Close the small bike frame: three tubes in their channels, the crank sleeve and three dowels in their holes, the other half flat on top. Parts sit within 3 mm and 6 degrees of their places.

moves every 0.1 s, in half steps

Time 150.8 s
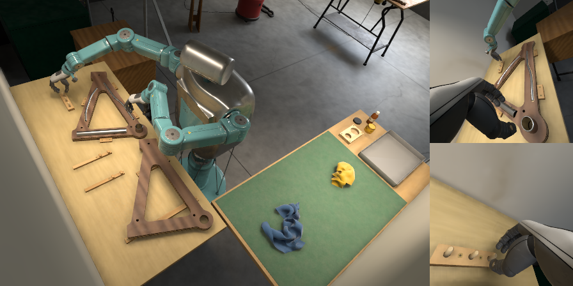C552 R340806541500600500401500488025t515527624i521566625m504567625e425738578 L450777494500600499597500477048t515485624i521422625m504421625e496730418

R500526497t500504500i500496500m500496500
R500518500t500504500i500496500m500496500
R500506500t500504500i500495500m500496500
Rt500504500i500496500m500496500
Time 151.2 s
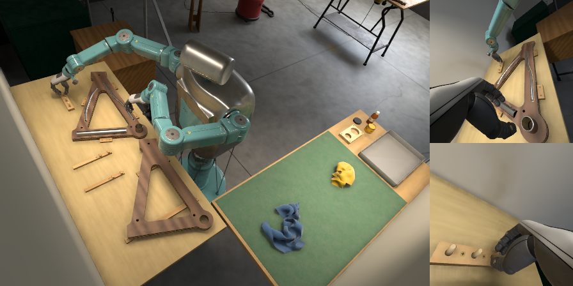C552 R340810541500600500401500488014t515532624i521560625m504562625e425739577 L450777494500600499597500477048t515485624i521422625m504421625e496730418

Rt500504500i500495500m500496500
Rt500504500i500495500m500496500
Rt500504500i500495500m500496500
Rt500504500i500495500m500496500
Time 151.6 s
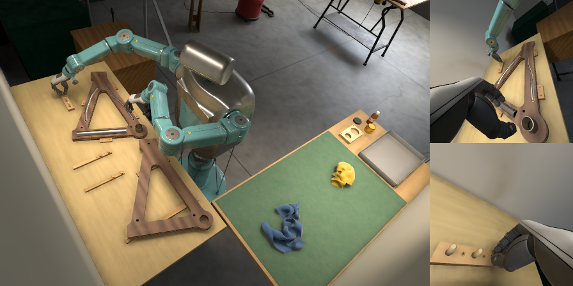C552 R340810541500600500401500488005t516536624i521554626m504557625e425739577 L450777494500600499597500477048t515485624i521422625m504421625e496730418

Rt500504500i500495500m500495500
Rt500501500i500499500m500500499
Rt500505498i500497498m500499499
Rt500509496i500495497m500498498
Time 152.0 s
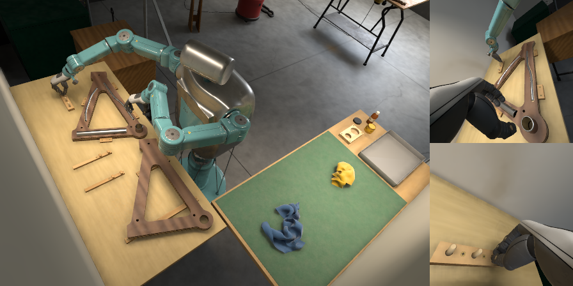C552 R340809541500600500401500488001t516537625i521550625m504557625e425739577 L450777494500600499597500477048t515485624i521422625m504421625e496730418

Ri500498498
Rt500509498i500498499m500495499
Rt501509498i500499499
hold
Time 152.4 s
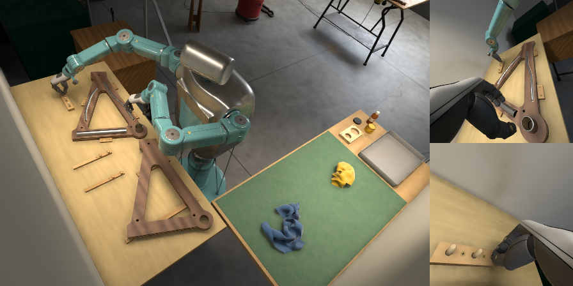C552 R340810541500600500401500488000t515538625i521547624m504556626e425739577 L450777494500600499597500477048t515485624i521422625m504421625e496730418

Rt501510497
Rt501507498i500501500
hold
hold
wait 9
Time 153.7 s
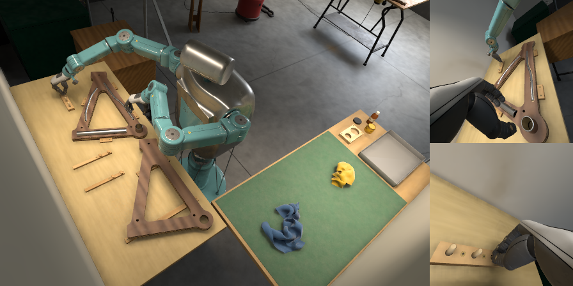C552 R340810541500600500401500488000t515538625i521547624m504556626e425739577 L450777494500600499597500477048t515485624i521422625m504421625e496730418

Rt500504499m500498499
R499502501t500501500m500499500
Rt500499500i500501501m500501500
Rt500499500i500502501m500502500
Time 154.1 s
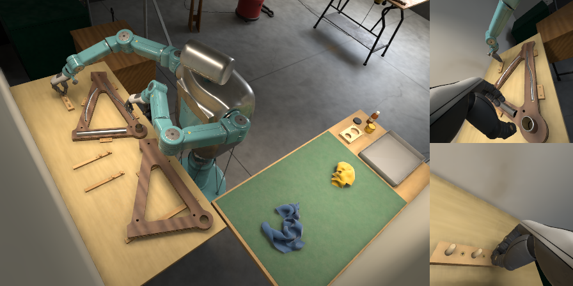C552 R340810541500600500401500488001t515536625i521547625m504557626e425739577 L450777494500600499597500477048t515485624i521422625m504421625e496730418

Rt500498499i500503501m500503499
Rt500497500i500503501m500503500
Rt501492500i500514502m500508500
Rt501490500i500518500m500510500
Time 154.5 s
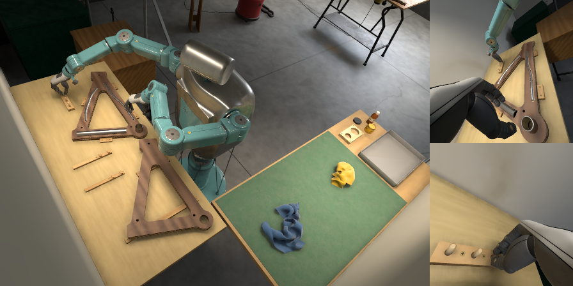C552 R340810541500600500401500488014t515531625i521555627m504563626e425739577 L450777494500600499597500477048t515485624i521422625m504421625e496730418

Rt500493500i500510499m500507500
Rt500497500i500511499
Ri500505499
hold
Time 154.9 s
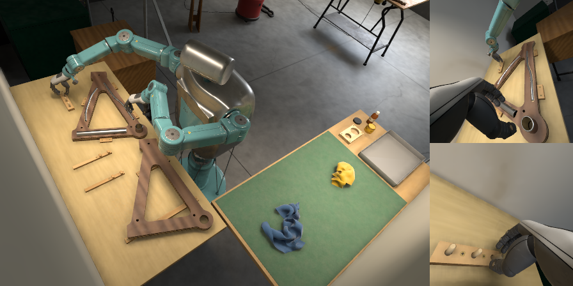C552 R340810541500600500401500488027t515526625i521567626m504568625e425739577 L450777494500600499597500477048t515485624i521422625m504421625e496730418

R500500503496498499500
R500500508484498496500
R500500514473500493500
R500498514470502493500
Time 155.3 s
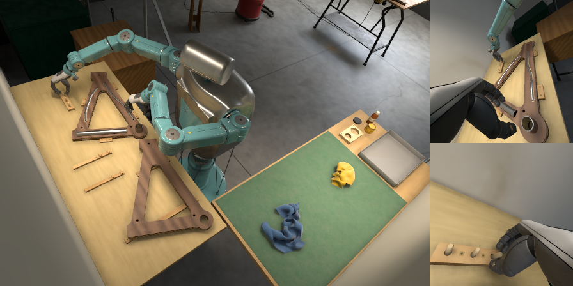C552 R340810542503599490401501487027t515526625i521567625m504568625e426740579 L450777494500600499597500477048t515485624i521422625m504421625e496730418

R500498511475500494500
hold
hold
hold
hold
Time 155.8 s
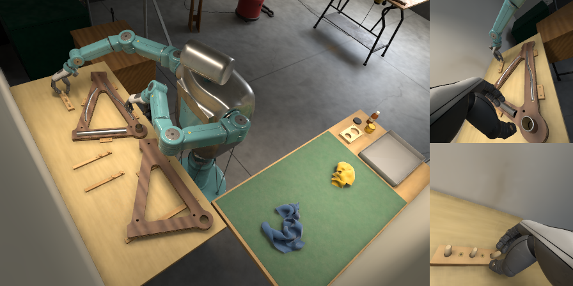C552 R340809543505598479401502487027t515526625i521567625m504568625e427741580 L450777494500600499597500477048t515485624i521422625m504421625e496730418

R499502499t500504500i500498500m500497500
Rt500507500i500496500m500494500
R499502499i500496500
Rt500506500i500495500m500494500
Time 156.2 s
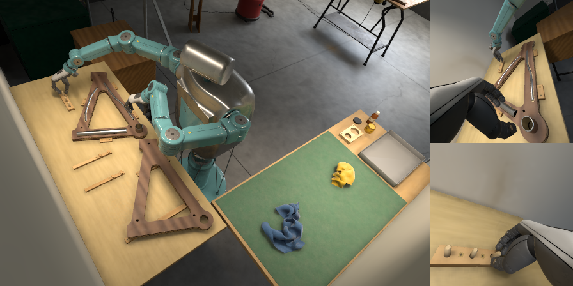C552 R340810543505598479401502487016t515532625i521563625m504562626e426742580 L450777494500600499597500477048t515485624i521422625m504421625e496730418

Rt500506500i500495500m500494500
Rt500505500i500495500m500494500
Rt500506500i500495500m500494500
Rt500506500i500495500m501494500
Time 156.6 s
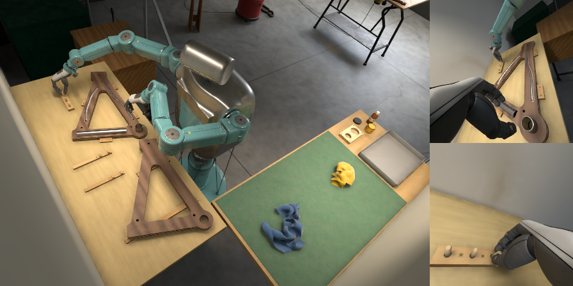C552 R340810543505598479401502487004t515538625i521558626m504555626e426742580 L450777494500600499597500477048t515485624i521422625m504421625e496730418

Rt500502499i500499499m501499499
Rt500505498i500497499m500499499
Rt501508497i500495498
Rm500498499
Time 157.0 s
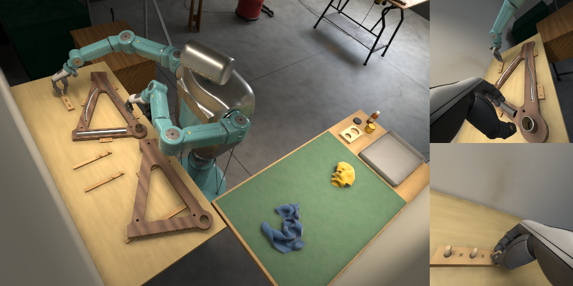C552 R340810543505598479401502487002t515539625i521558626m504554625e426742580 L450777494500600499597500477048t515485624i521422625m504421625e496730418

Rt501508497i500494498m500498499
hold
Ri499493498
hold
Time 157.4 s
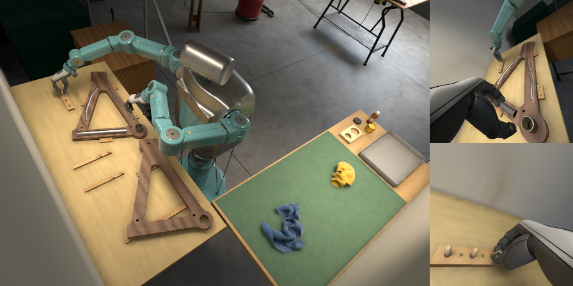C552 R340810543505598479401502487000t515540624i521558626m504553625e426742580 L450777494500600499597500477048t515485624i521422625m504421625e496730418

hold
R501470501t501508498
R506440508
R526428531501502501500i500493497
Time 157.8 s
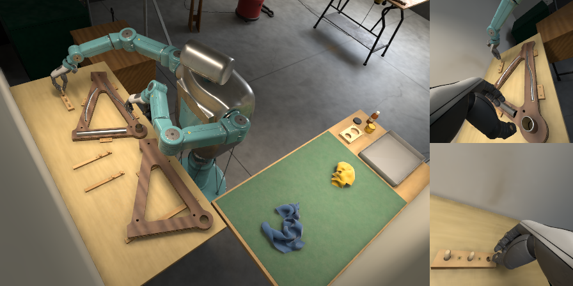C552 R340802544505598479401502487000t515540624i521557626m504553625e427739582 L450777494500600499597500477048t515485624i521422625m504421625e496730418

R547438558506506503500
R562460576511508503500t501509497
R569480583514510503500t501510496i499492497m500498499
R572494586517512503500
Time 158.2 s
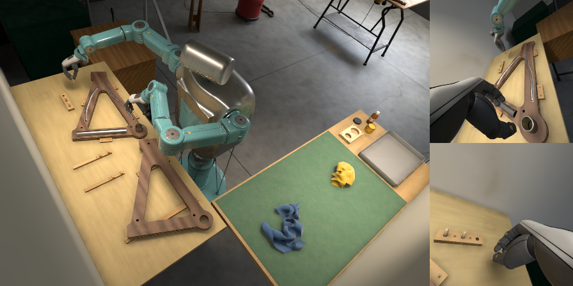C552 R351795558501599485400500493000t515541624i522557625m504553625e440736599 L450777494500600499597500477048t515485624i521422625m504421625e496730418

R574500588517512503500t502509497
R572502586517512503500e578514558
R571504588517510503500e579518551 Le499504501
R569510586516510501500e581516544
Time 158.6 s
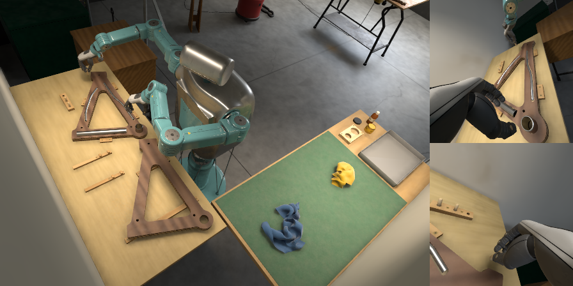C552 R366795577497600498400497501000t515541624i521557625m503553625e456739612 L450777494500600499597500477048t515485624i521422625m504421625e496731418

R565518579513510501500e576510537
R550538558508506500500
R526546531
R509532511
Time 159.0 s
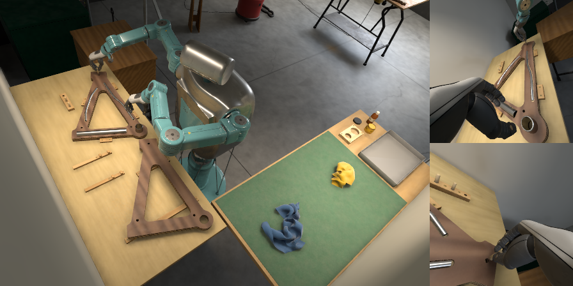C552 R376802589497600504400496506000t515541624i521557625m503553625e467741617 L450777494500600499597500477048t515485624i521422625m504421625e496731418

R503512506
hold
hold
R499500499
hold
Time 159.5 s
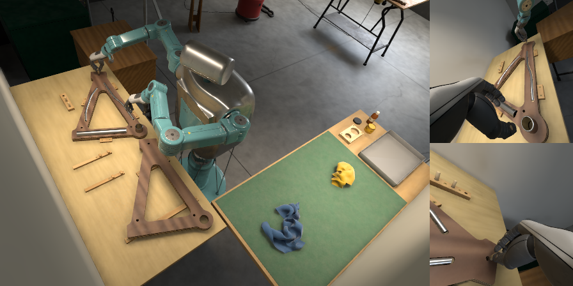C552 R377803590497600504400496506000t515541624i521557625m503553625e468740617 L450777494500600499597500477048t515485624i521422625m504421625e496731418

hold
R499500499
hold
hold
hold
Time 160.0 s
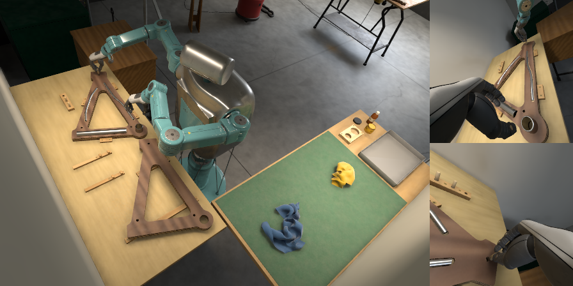C552 R376803590497600504400496506000t515541624i521557625m503553625e467740617 L450777494500600499597500477048t515485624i521422625m504421625e496731418

R499500501491500492500
R494500503486500483500
R493500504483500480500
R494500503483500483500
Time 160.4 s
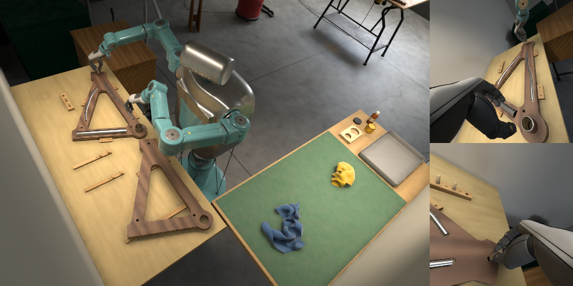C552 R376803590506600496400506505000t515541624i521557625m503553625e464740616 L450777494500600499597500477048t515485624i521422625m504421625e496731418

R497500503490500490500
hold
hold
hold
hold
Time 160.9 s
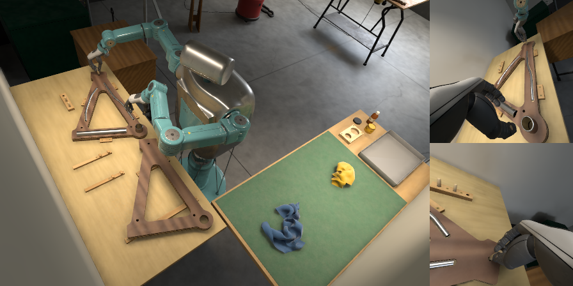C552 R376803590511599492401511505000t515541624i521557625m503553625e463740615 L450777494500600499597500477048t515485624i521422625m504421625e496731418

R501500501499500499500
R501504501
R500506500
R500508500
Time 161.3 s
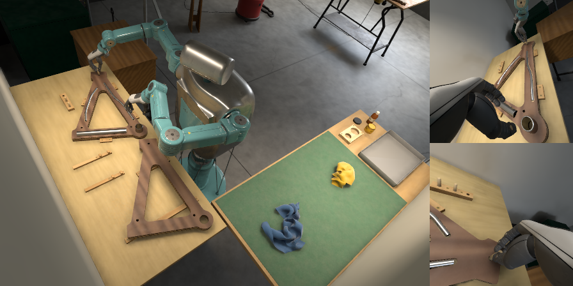C552 R376804590511599491401512505000t515541624i521557625m503553625e463740615 L450777494500600499597500477048t515485624i521422625m504421625e496731418

R500510500
R500514500
R500514500t503509497i499491497m501499500
R500514500
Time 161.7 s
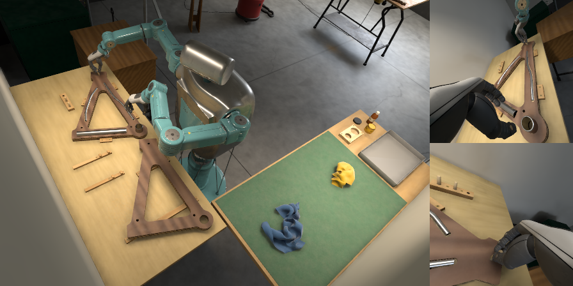C552 R376806590511599491401511505000t516541624i521556625m504553625e462740615 L450777494500600499597500477048t515485624i521422625m504421625e496731418

R501518501500502500500
hold
R501506501500500500500t500507498i499494498m500499500
Rt498509497i499495498m500497499
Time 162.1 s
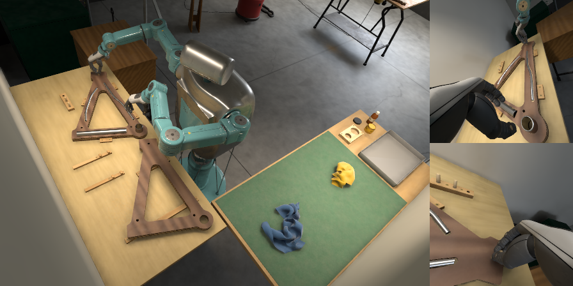C552 R376807590510599491401511505000t518541624i521555625m504553625e462740615 L450777494500600499597500477048t515485624i521422625m504421625e496731418

R501504501
hold
R500500500500500500500
hold
hold
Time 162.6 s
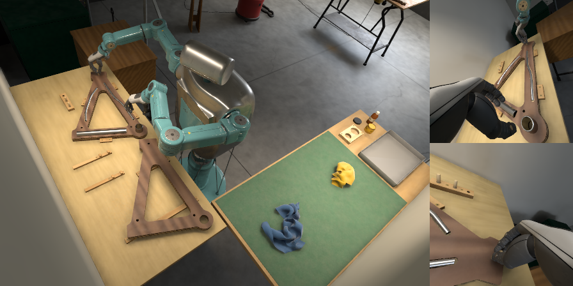C552 R376807590510599491401511505000t517541624i521556625m504553625e462740615 L450777494500600499597500477048t515485624i521422625m504421625e496731418

hold
Rt499508497m501498499
R499502501t498502498i500499499m500502499
Rt498493500i500505500m500508500
Rt498489501i500508501m500510501
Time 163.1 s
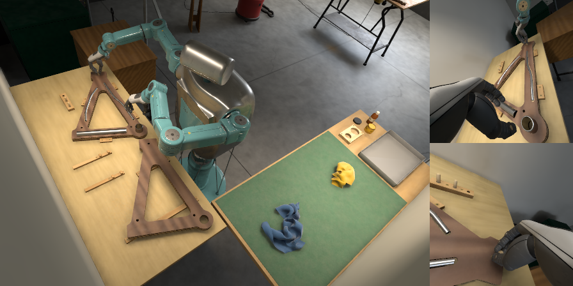C552 R376807590510599491401511505006t517538624i521558625m504558625e462740615 L450777494500600499597500477048t515485624i521422625m504421625e496731418

Rt498489501i500508501m500509501
Rt499493500m500504500
Rt500498500i500501500
hold
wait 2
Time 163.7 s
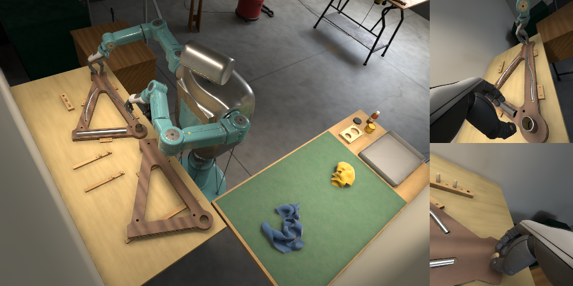C552 R376807590510599491401511505019t515530625i521564625m504564625e462740615 L450777494500600499597500477048t515485624i521422625m504421625e496731418

hold
hold
R501500501
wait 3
R500476497t500496500i500504500m500504500
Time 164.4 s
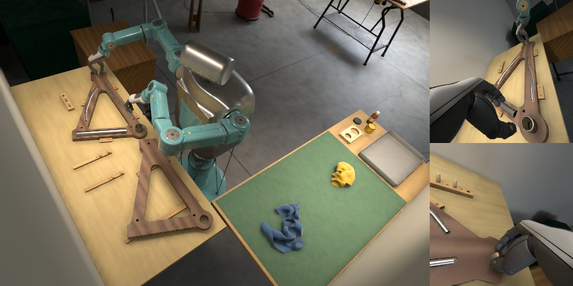C552 R376807590510599491401511505019t515530625i521564625m504564625e462740615 L450777494500600499597500477048t515485624i521422625m504421625e496731418

R497454489t500494500i500507500m500507500
R483446463501498501500t500494500i500506500
R469454435503496503500
R457470415503494503500
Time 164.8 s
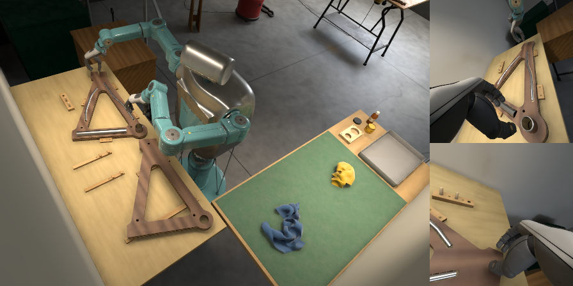C552 R373798583509599492401510504032t515524625i521570625m504571625e459738613 L450777494500600499597500477048t515485624i521422625m504421625e496731418

R453486408504492504500
R453496405506490506500
R455498407506490506500
R453500408504490507500
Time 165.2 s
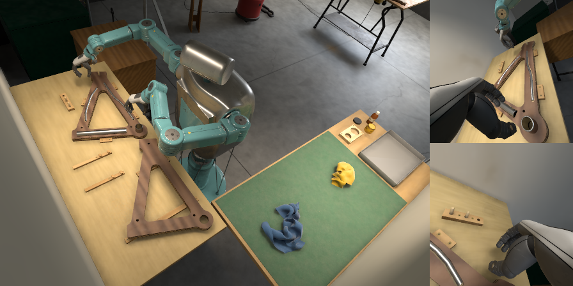C552 R363796564507600496400507498032t515523625i521570625m504571625e446737605 L450777494500600499597500477048t515485624i521422625m504421625e496731418

R455502407504490507500
R455502407504490507500
R455504407503490506500e440494432
R456512411503492506500
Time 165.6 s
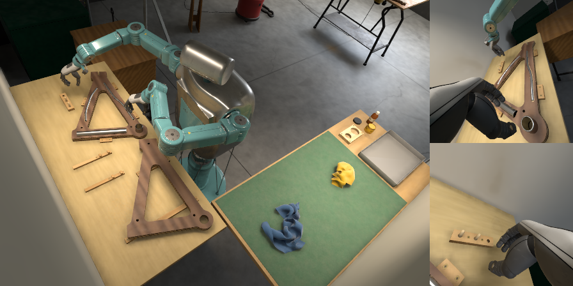C552 R353797545503600499400503491033t515523625i521570625m504571625e434737592 L450777494500600499597500477048t515485624i521422625m504421625e496731418

R459520419503494506500
R473538445
R486544472
R494530492
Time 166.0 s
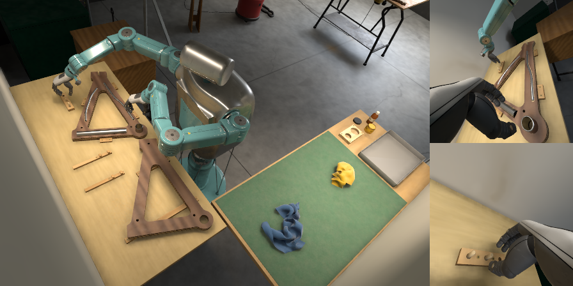C552 R347803532501600501401501488033t515523625i521570625m504571625e426738580 L450777494500600499597500477048t515485624i521422625m504421625e496731418

hold
R500500500
hold
hold
R500510500t500506500i500495500m500495500
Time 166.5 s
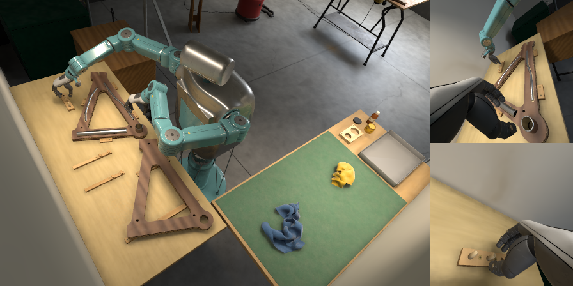C552 R347805532501600500401501488033t515523625i521570625m504571625e426738580 L450777494500600499597500477048t515485624i521422625m504421625e496731418

R499520499499498501500
R499524499t500506500i500495500m500495500
R497522500t500505500i500495500m500495500
R500514500t500504500i500495500m500495500
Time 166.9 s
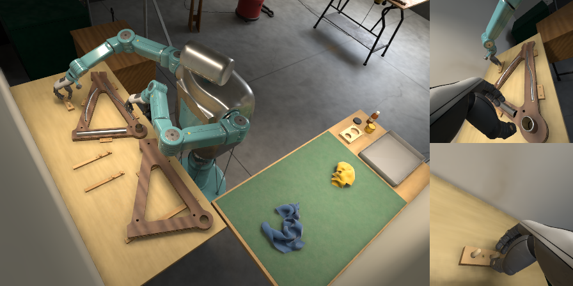C552 R347809532500600500401500487020t515530625i521564626m504565625e426740579 L450777494500600499597500477048t515485624i521422625m504421625e496731418

R500506500t500505500i500494500m500495500
Rt500505500i500494500m500495500
Rt500505500i500494500m500495500
Rt500505500i500494500m500495500
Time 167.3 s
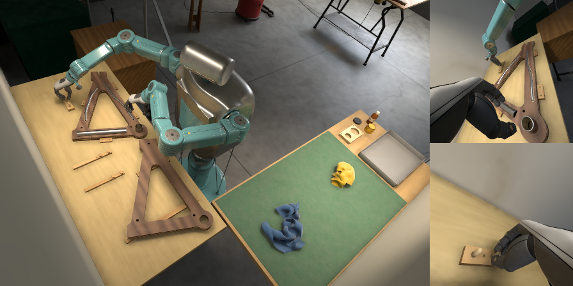C552 R347810532500600500401500487009t516535625i521558626m504559625e426740579 L450777494500600499597500477048t515485624i521422625m504421625e496731418

Rt500505500i500494500m500495500
Ri500495500m500495500
Rt500504498i500497498m501499499
Rt500508497i499496497m501498498
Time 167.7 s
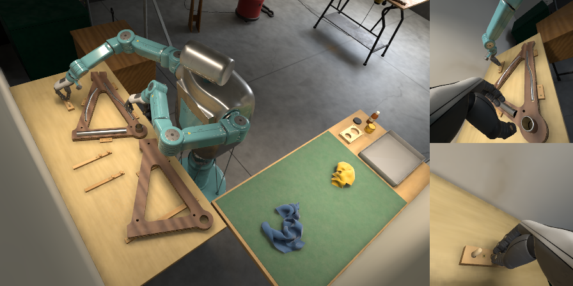C552 R347809532500600500401500487001t516538625i521552626m504555626e426740579 L450777494500600499597500477048t515485624i521422625m504421625e496731418

Rt501512495i499495497m501497497
Rt500510496
Rm500495498
Rt500508497
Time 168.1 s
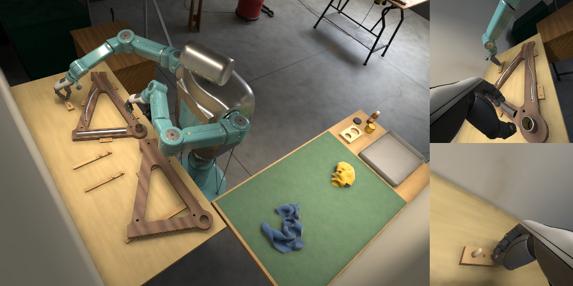C552 R347810532500600500401500487000t516540624i521551625m504557625e426740579 L450777494500600499597500477048t515485624i521422625m504421625e496731418

hold
hold
R501472499
R506446492
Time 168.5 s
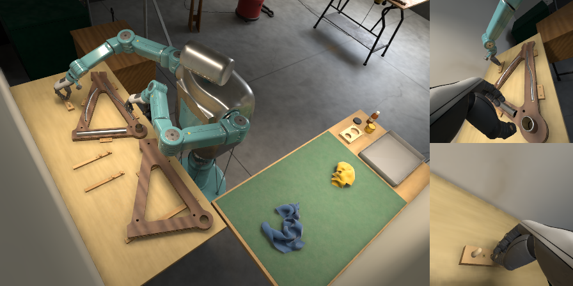C552 R347809532500600500401500487000t516540623i521551625m504557626e426740579 L450777494500600499597500477048t515485624i521422625m504421625e496731418

R521432470
R538438448500496500500
R551456426501492501500i500497499m501494497e497480494
R558478416501490501500e493486484
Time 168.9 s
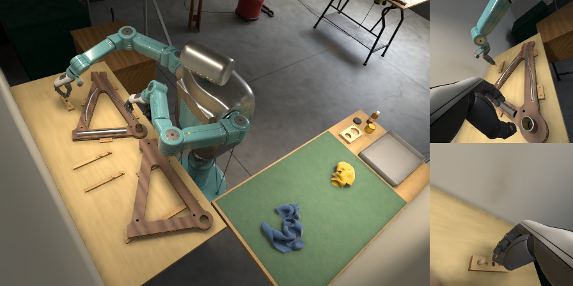C552 R352796525499600500401499486000t516540623i521551625m504557626e426736580 L450777494500600499597500477048t515485624i521422625m504421625e496731418

R562494412501488499500e487488473
R562500412501488499500e486496469
R562502409500488500500t500506498i500498499e484498465
R563504411500490500500t499505499i500499500
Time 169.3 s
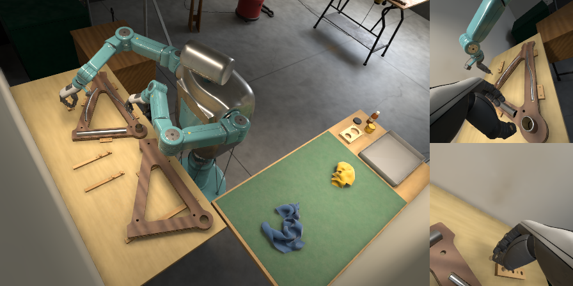C552 R367795504499600501403499477000t516540624i521551625m504557625e424734574 L450777494500600499597500477048t515485624i521422625m504421625e496731418

R561512414500490500500
R555522422500492500500
R538536445
R521542470499498499500
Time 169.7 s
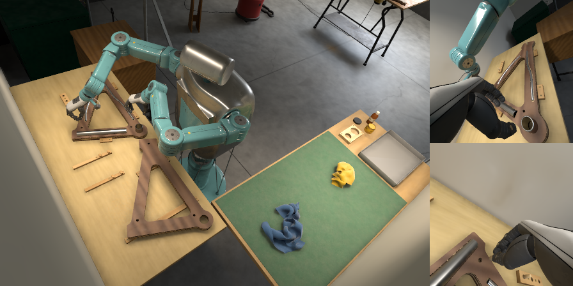C552 R378799488499600501404499472000t516540624i521551625m504556625e421736565 L450777494500600499597500477048t515485624i521422625m504421625e496731418

R507532490
hold
hold
hold
